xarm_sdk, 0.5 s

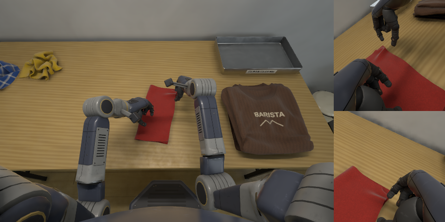R 535 -43 876, 2 28 -96, 100 -4 1, 24, tips 15 20 124, 15 74 125, 7 43 74, -10 40 66, -22 39 59. L 410 80 877, -13 -25 -96, -87 50 -1, 24, tips 15 -20 125, 15 -75 126, 6 -44 74, -10 -40 66, -21 -39 60. Base. Head 0 60. Camera 99 1 1483, 50 0 -87, 0 -100 0
right.set_servo_cartesian([535.3, -43.3, 875.7, 179.2, -16.5, 88.2])
right.set_gripper_position(213)
right.move_thumb(15.2, 19.6, 124.1)
right.move_index(15.2, 73.8, 125.0)
right.move_middle(6.6, 43.4, 74.1)
right.move_ring(-10.0, 39.8, 66.2)
right.move_little(-21.7, 39.5, 59.1)
left.set_servo_cartesian([409.7, 79.6, 876.7, -179.6, -16.4, -119.8])
left.set_gripper_position(217)
left.move_thumb(15.3, -19.7, 125.1)
left.move_index(15.0, -74.6, 125.6)
left.move_middle(6.4, -43.7, 74.4)
left.move_ring(-9.7, -40.1, 65.9)
left.move_little(-21.1, -39.2, 60.0)
base.move(0.0, 0.0, 0.0)
head.move(0.0, 60.2)

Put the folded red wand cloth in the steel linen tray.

right.set_servo_cartesian([481.4, -28.9, 874.9, 180.1, -17.9, 88.8])
right.set_gripper_position(214)
right.move_thumb(15.3, 19.5, 124.1)
right.move_index(15.3, 73.9, 124.9)
right.move_middle(6.5, 43.5, 73.9)
right.move_ring(-10.0, 40.3, 65.9)
right.move_little(-21.4, 39.5, 59.1)
left.set_servo_cartesian([470.0, 106.5, 875.2, -179.7, -17.6, -112.8])
left.set_gripper_position(216)
left.move_thumb(15.2, -19.7, 125.1)
left.move_index(15.0, -74.3, 125.6)
left.move_middle(6.4, -43.8, 74.6)
left.move_ring(-9.8, -40.2, 65.5)
left.move_little(-21.7, -39.3, 59.5)
base.move(0.0, -0.2, 0.0)
head.move(-0.1, 60.2)
